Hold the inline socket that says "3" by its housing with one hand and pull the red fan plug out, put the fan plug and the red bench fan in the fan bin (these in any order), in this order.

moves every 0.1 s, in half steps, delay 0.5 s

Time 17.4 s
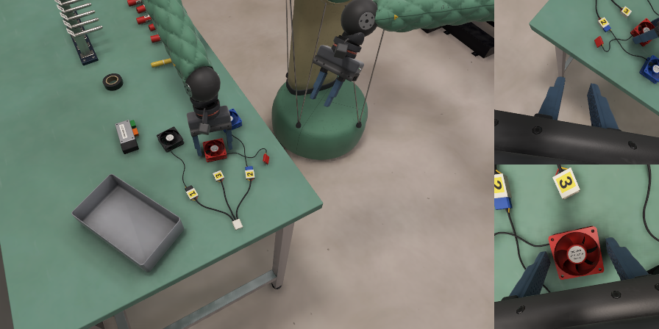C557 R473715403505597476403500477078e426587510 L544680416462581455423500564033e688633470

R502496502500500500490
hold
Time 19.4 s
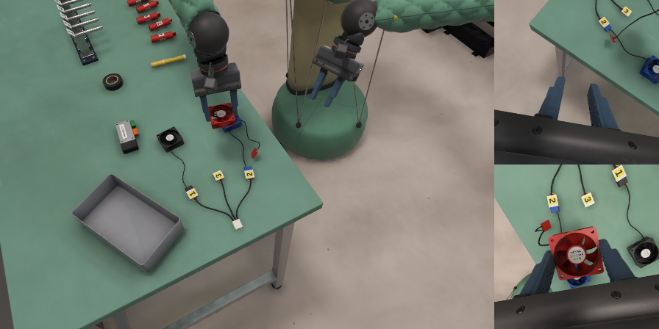C557 R481674404505597477403500477059e431567523 L544680415462581455423500564033e688633470

hold
hold
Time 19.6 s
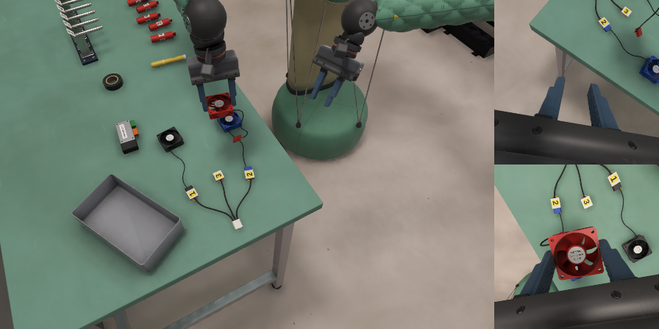C557 R480667404506597477403500477059e431565526 L544680415462581455423500564033e688633470

hold
hold
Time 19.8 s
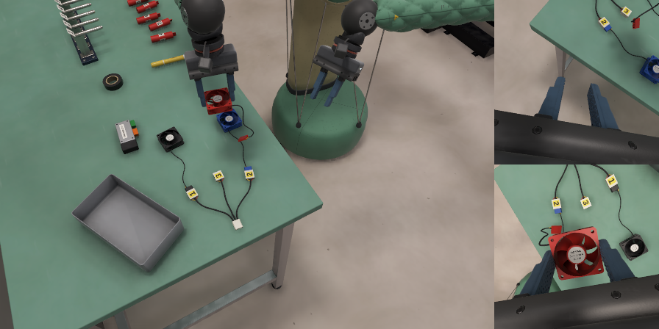C557 R480665404506597477403500477059e431565527 L544680415462581455423500564033e688633470

hold
hold
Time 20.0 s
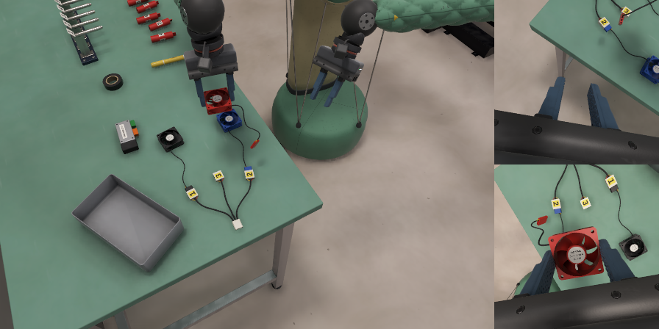C557 R479666404506597477403500477059e431565527 L544680415462581455423500564033e688633470

hold
hold
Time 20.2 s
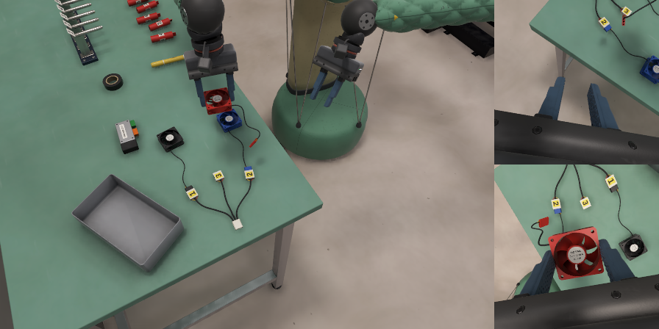C557 R480665404506597477403500477059e431565527 L544680415462581455423500564033e688633470

hold
hold
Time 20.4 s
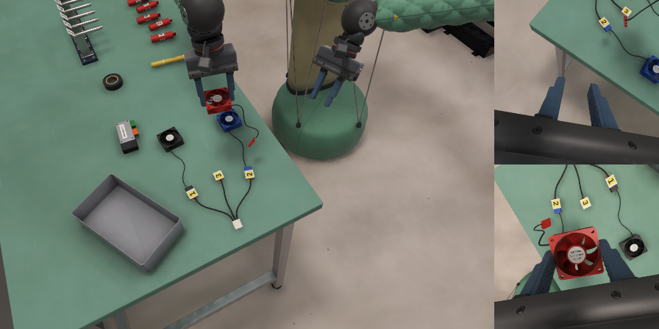C557 R480665404506597477403500477059e431565527 L544680415462581455423500564033e688633470

hold
hold
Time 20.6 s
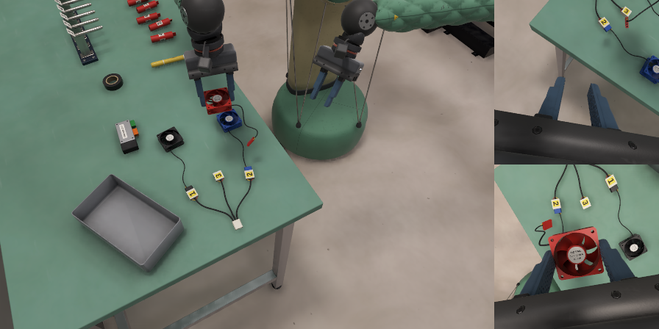C557 R479665404506597477403500477059e431565527 L544680415462581455423500564033e688633470

hold
hold
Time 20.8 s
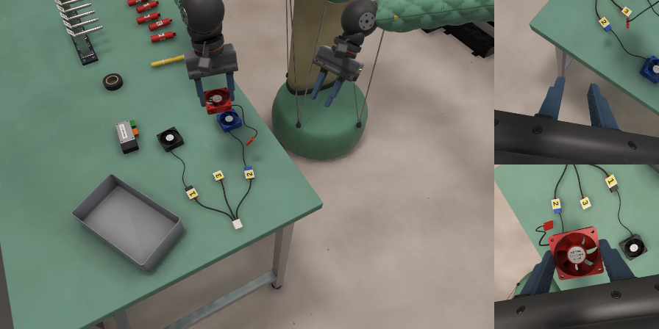C557 R480665404506597477403500477059e431565527 L544680415462581455423500564033e688633470

hold
hold
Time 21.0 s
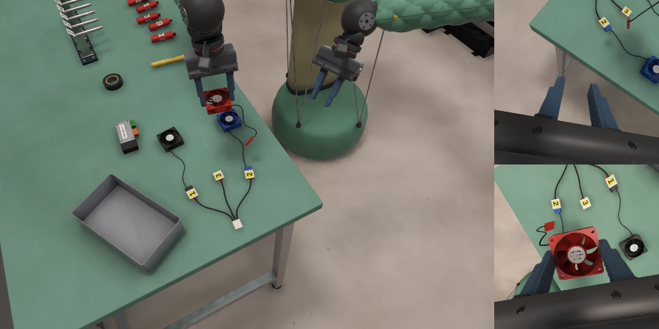C557 R480665404506597477403500477059e431565527 L544680415462581455423500564033e688633470

hold
hold
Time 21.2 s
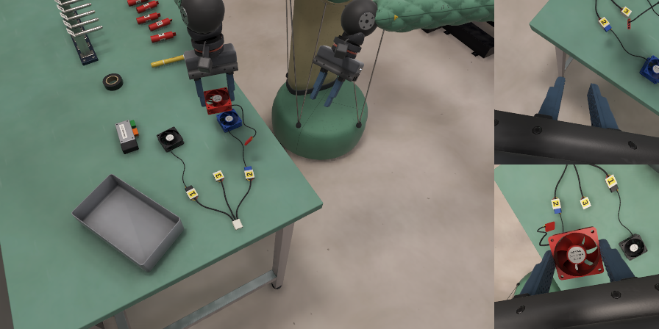C557 R480665404506597477403500477059e431565527 L544680415462581455423500564033e688633470

hold
hold
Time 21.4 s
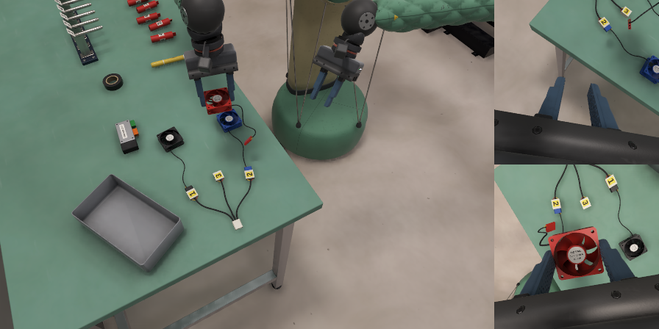C557 R480665404506597477403500477059e431565527 L544680415462581455423500564033e688633470

R492494495
R481494485500502500500
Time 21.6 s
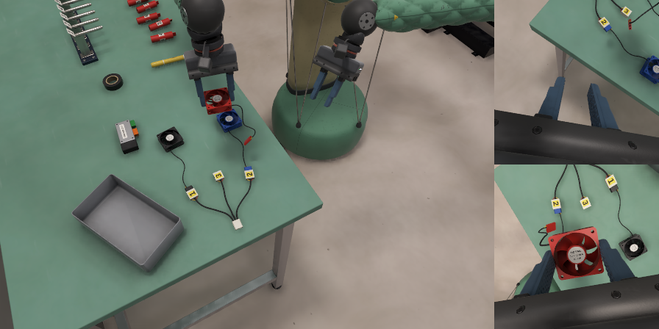C557 R480665404506597477403500477059e431565527 L544680415462581455423500564033e688633470

R464494470500504500500e498524468
R447492454498506500500e495530464
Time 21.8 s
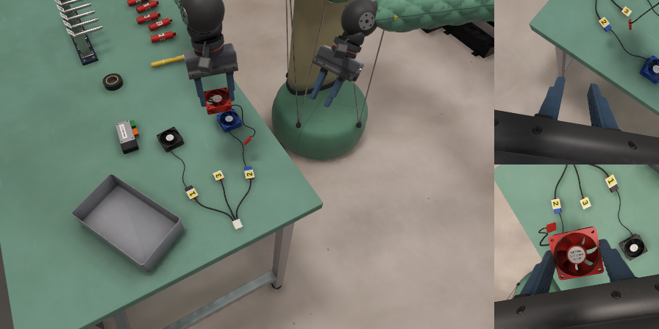C557 R480665404506597477403500477059e431565527 L544680415462581455423500564033e688633470

R432490443498506500500e493542456
R421490435500506502500e493548450
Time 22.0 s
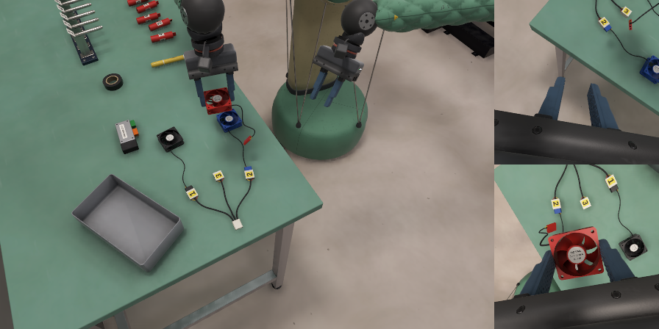C557 R479665403505597477403500477059e431565527 L544680415462581455423500564033e688633470

R419490433500506502500e496548444
R419490433498506500500e500546442
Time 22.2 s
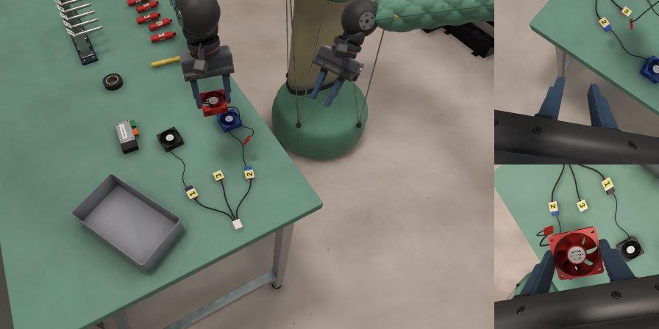C557 R475665400505597477402500479059e431566525 L544680415462581455423500564033e688633470

R421488433498506500500e504544440
R421488433498508502500e509544433
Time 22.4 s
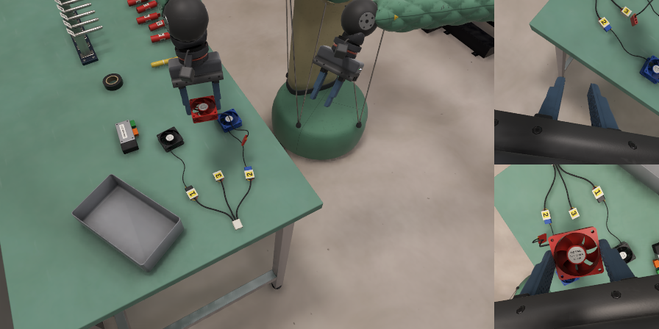C557 R467664393505597476402500481059e430570522 L544680415462581455423500564033e688633470

R419488433498508502500e517540429
R421490435498506502500e525534424
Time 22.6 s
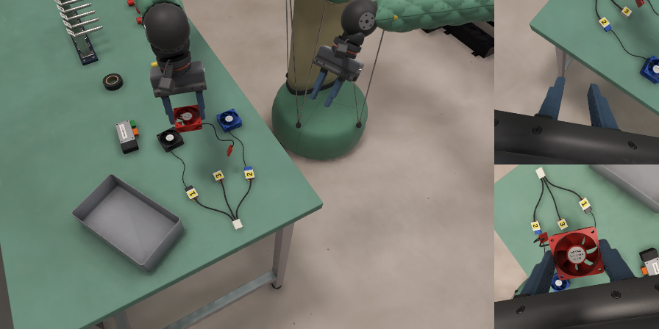C557 R458664385504597477401500483059e429574518 L544680415462581455423500564033e688633470

R421488435498506502500e530530420
R428488439498506500500e542518415
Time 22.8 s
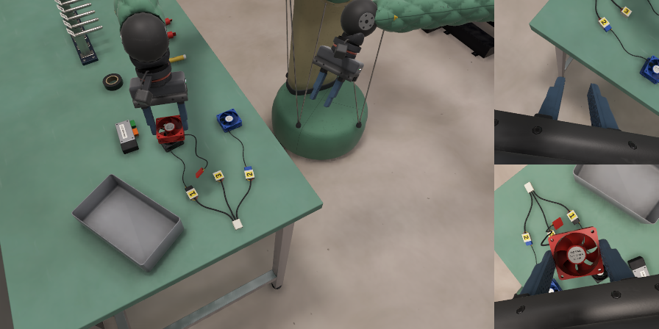C557 R449663377504597477401501485059e429578513 L544680415462581455423500564033e688633470

R432494445498506500500e548518410
R442502448498504502500e548530412
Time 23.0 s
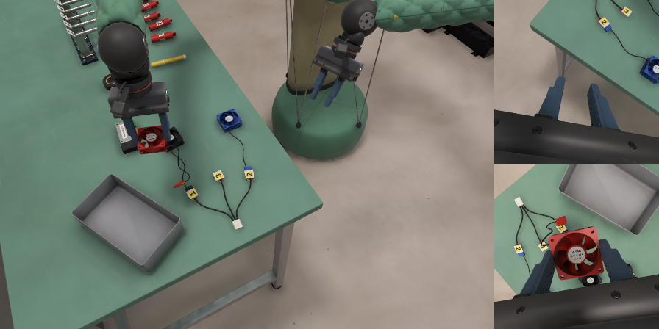C557 R440663370503597477401500488059e430581508 L544680415462581455423500564033e688633470

R453522459498504502500e540542419
R468542474e529546434
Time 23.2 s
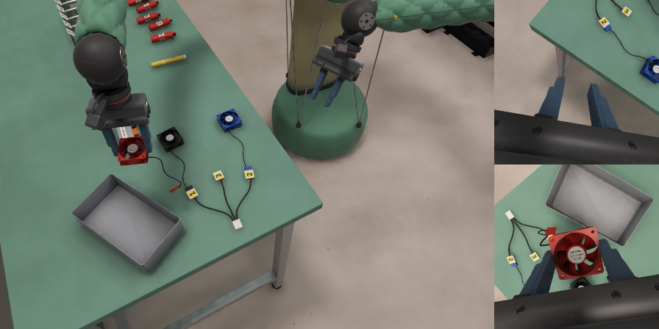C557 R431662362502597477400500490059e433584501 L544680415462581455423500564033e688633470

R483560489e520546448
R496574500e513548459
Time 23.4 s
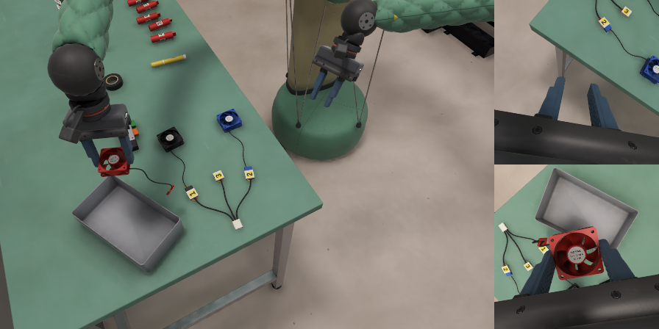C557 R423662355502597477400501493059e437584494 L544680415462581455423500564033e688633470

R501578508e510548465
R499578512e510546465
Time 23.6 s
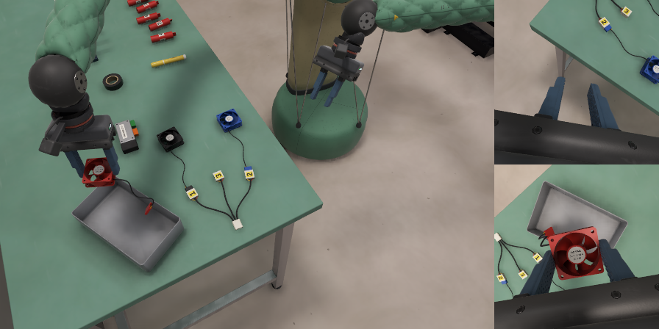C557 R417664350502597477400500494059e440587488 L544680415462581455423500564033e688633470

R497578512
R497580514
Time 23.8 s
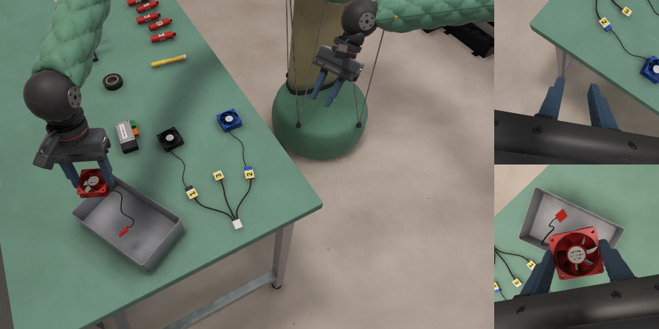C557 R415672348501597477400500494059e441591485 L544680415462581455423500564033e688633470

R495576514
R495570514
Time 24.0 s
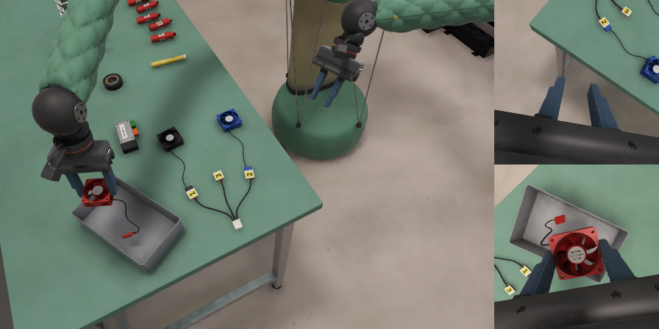C557 R415681348501597476400500494059e440594484 L544680415462581455423500564033e688633470

R497560512
R501548510
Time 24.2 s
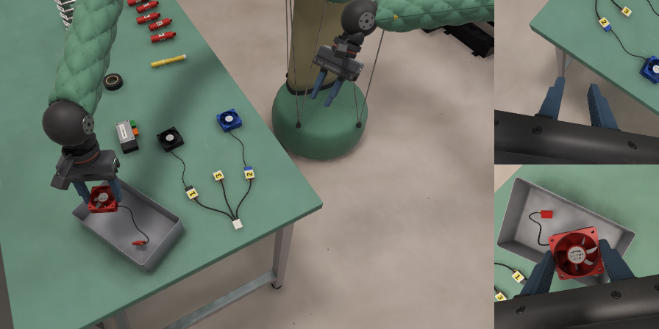C557 R414690349501597476400500494059e440598483 L544680415462581455423500564033e688633470

R501532508
R502518506e522526466
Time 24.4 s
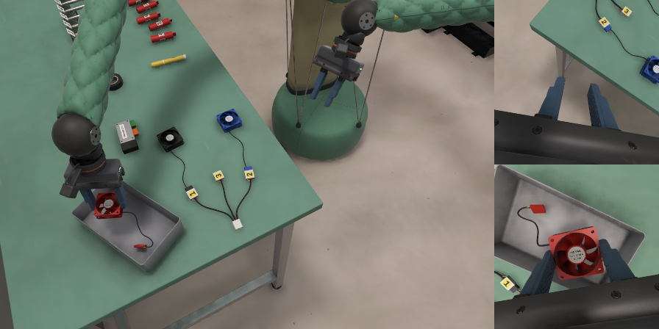C557 R414700350501597476400500494059e439602482 L544680415462581455423500564033e688633470

R502506504e524518468
hold
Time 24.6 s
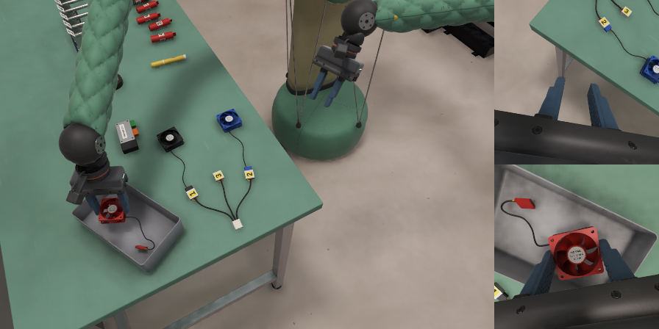C557 R413707351501597476400500494059e439605481 L544680415462581455423500564033e688633470

hold
hold
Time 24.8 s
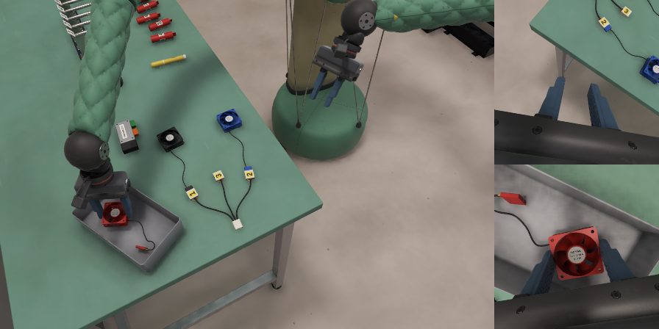C557 R413712351501597476400500494059e439608480 L544680415462581455423500564033e688633470

hold
hold
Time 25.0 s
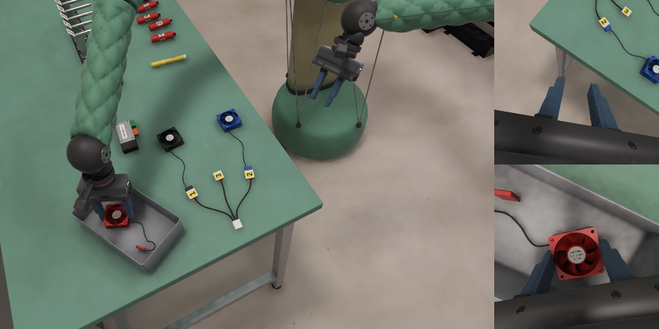C557 R413714351501597476400500494059e440608479 L544680415462581455423500564033e688633470

hold
hold
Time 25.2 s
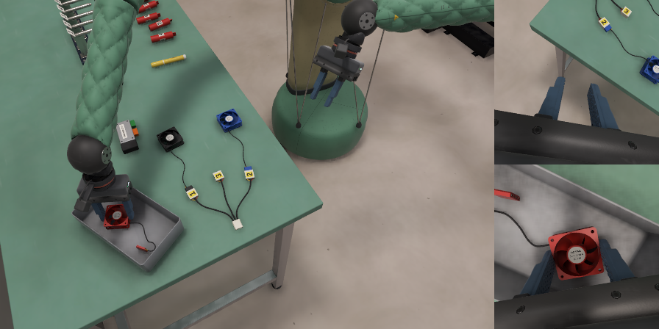C557 R413714351501597476400500494059e440608479 L544680415462581455423500564033e688633470

R500490506
hold
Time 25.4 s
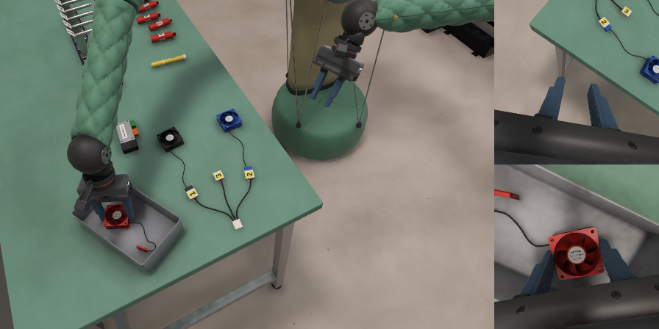C557 R413714351501597476400500494059e440608479 L544680415462581455423500564033e688633470

hold
R502494506
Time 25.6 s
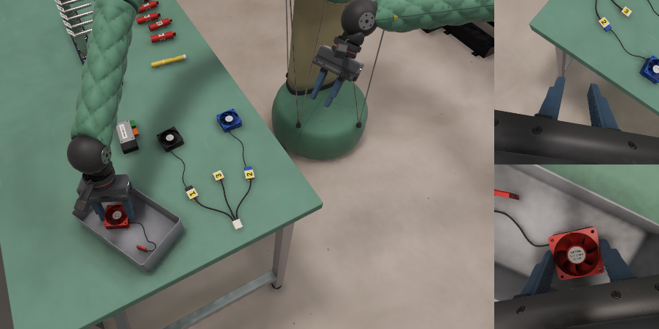C557 R413714351501597476400500494059e440608479 L544680415462581455423500564033e688633470

R502494506500502500513
hold
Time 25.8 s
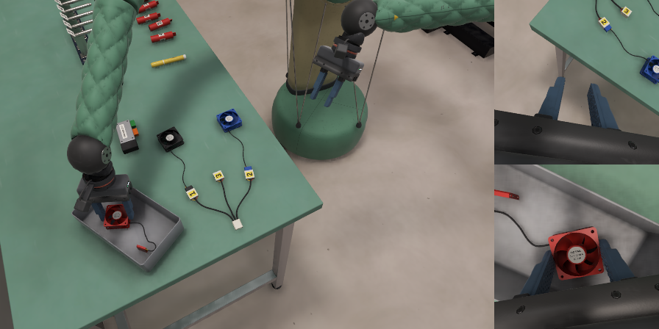C557 R413714351501597476400500494059e440608479 L544680415462581455423500564033e688633470

hold
hold
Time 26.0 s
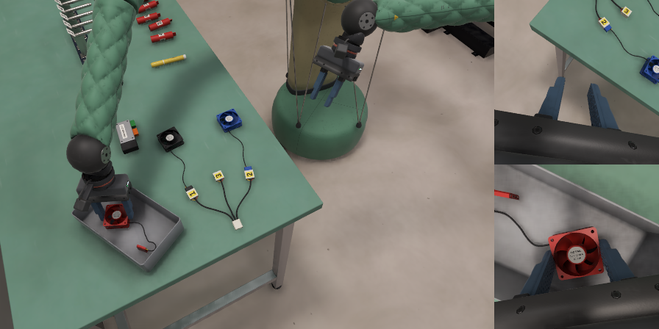C557 R413714351501597476400500494059e440608479 L544680415462581455423500564033e688633470

R502488506
R502476506
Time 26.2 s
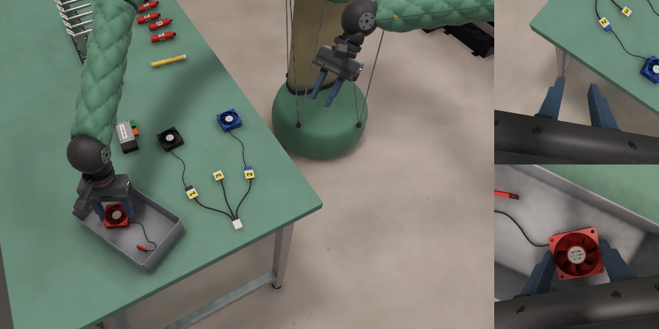C557 R413714351501597476400500495066e440608479 L544680415462581455423500564033e688633470

R502456506
R502430506
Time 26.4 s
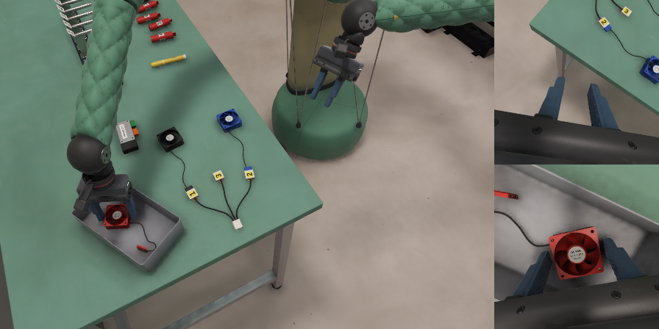C557 R413714351501597476400500495072e440608479 L544680415462581455423500564033e688633470

R505410510
R516408521
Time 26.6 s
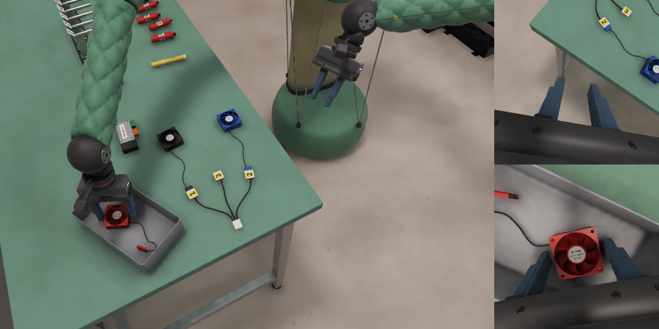C557 R413713351501597476400500495072e440607479 L544680415462581455423500564033e688633470

R524414532
R533426540e480490533
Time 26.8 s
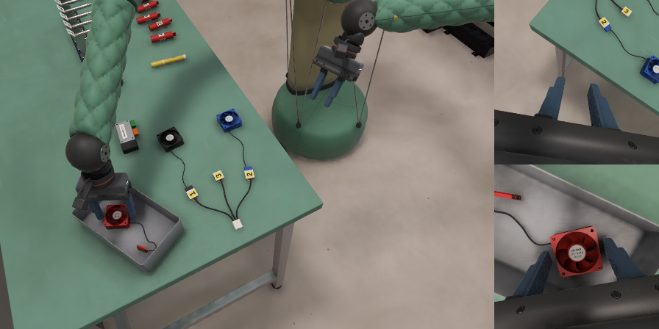C557 R413710351501597476400500495072e439606480 L544680415462581455423500564033e688633470

R537438546e467518542
R535446546e470522536
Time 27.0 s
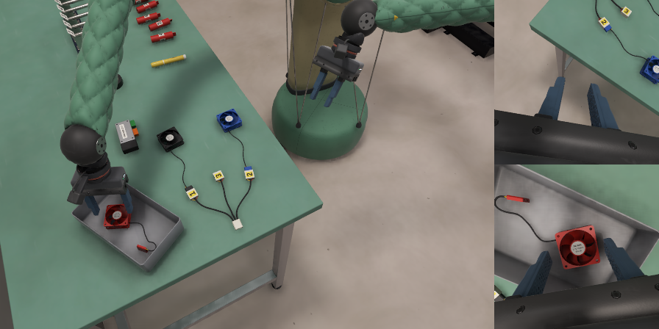C557 R413701351501597476400500495072e438602483 L544680415462581455423500564033e688633470

R531452540
R524464530
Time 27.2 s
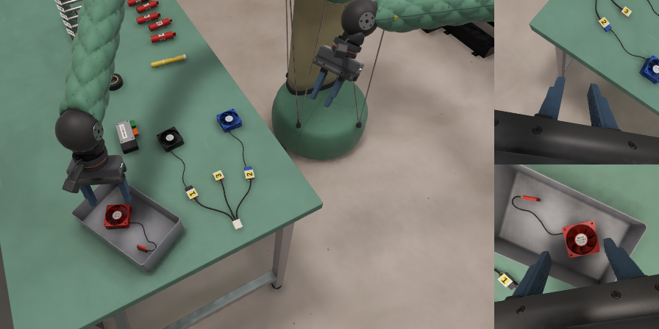C557 R416692354501597476400500495072e435598489 L544680415462581455423500564033e688633470

R513480519
hold
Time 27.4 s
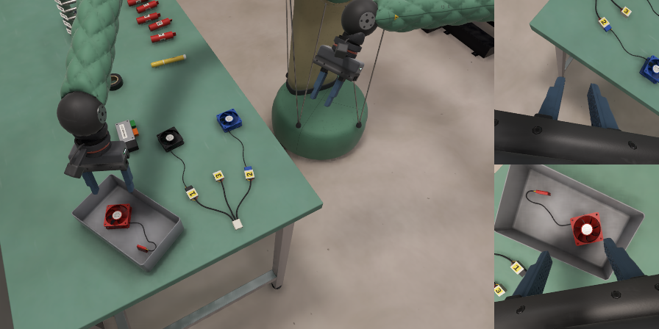C557 R420685359501597476400500495072e430599496 L544680415462581455423500564033e688633470

hold
hold
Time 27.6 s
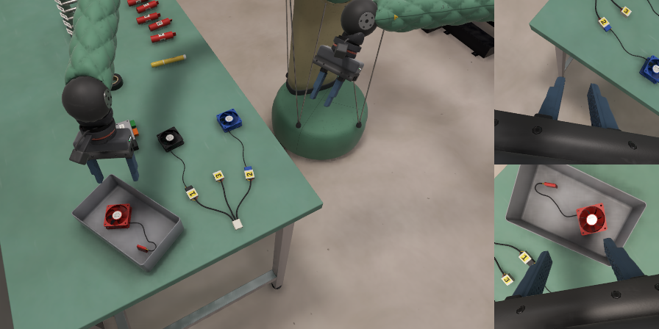C557 R423680362501597476400500495072e427600502 L544680415462581455423500564033e688633470

R500494506
hold
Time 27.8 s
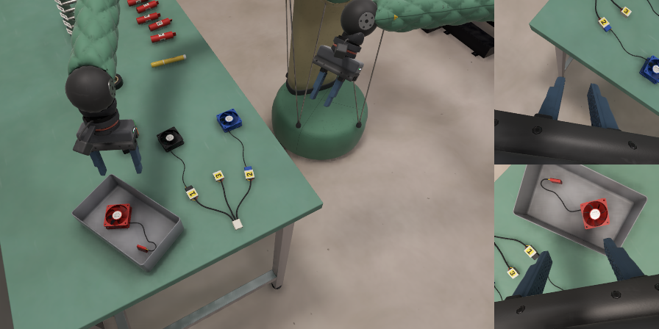C557 R425678364501597476400500495072e426600503 L544680415462581455423500564033e688633470

hold
hold
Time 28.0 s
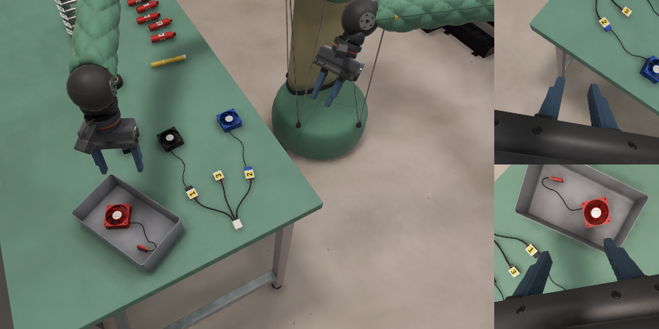C557 R425679364501597476400500495072e426600503 L544680415462581455423500564033e688633470

hold
hold
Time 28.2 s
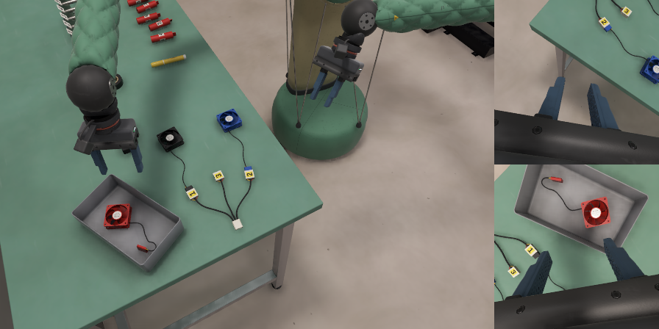C557 R424679364501597476400500495072e426600503 L544680415462581455423500564033e688633470

hold
hold
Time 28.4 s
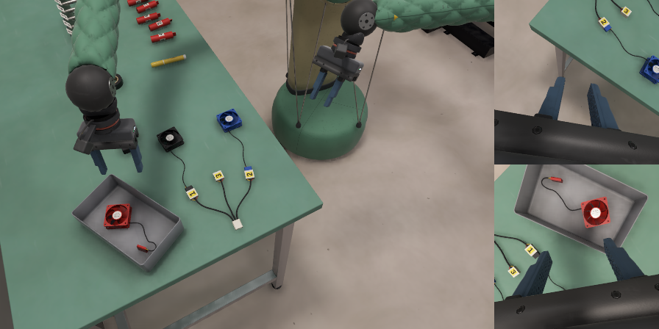C557 R424679364501597476400500495072e426600503 L544680415462581455423500564033e688633470

hold
hold
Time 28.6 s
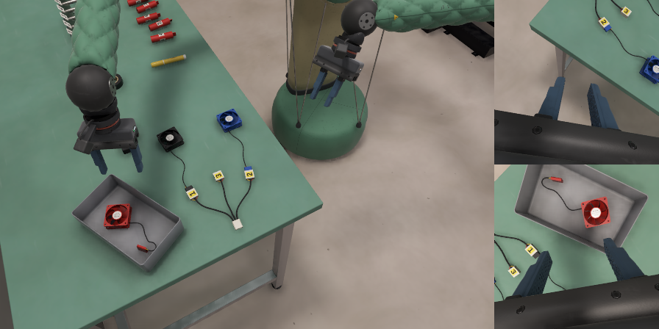C557 R424679364501597476400500495072e426600503 L544680415462581455423500564033e688633470

hold
hold
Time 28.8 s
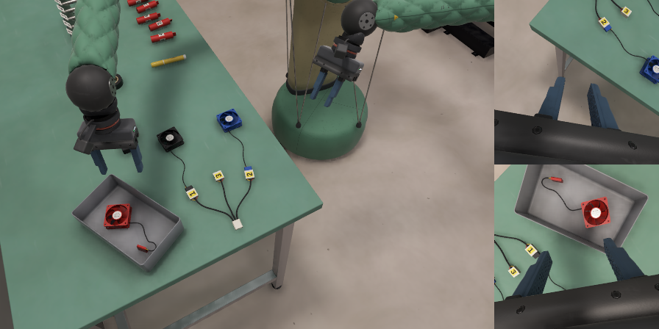C557 R424679364501597476400500495072e426600503 L544680415462581455423500564033e688633470

hold
hold
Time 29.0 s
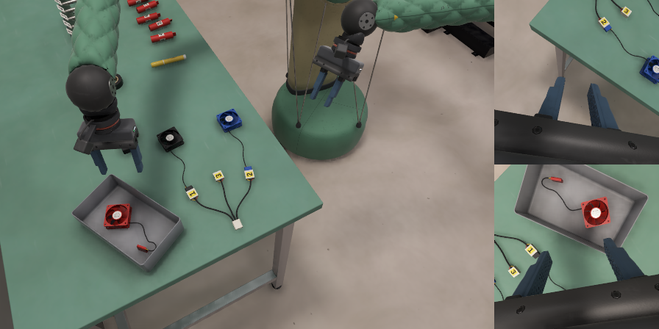C557 R424679364501597476400500495072e426600503 L544680415462581455423500564033e688633470

done
